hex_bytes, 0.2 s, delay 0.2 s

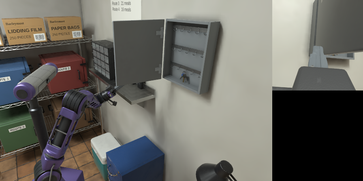R -61 431 1064, 82 -55 15, 18 1 -98, 0. Camera 1731, 0 42 91, 100 1 0

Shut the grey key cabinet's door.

82D8068097F37FE7EDFFF
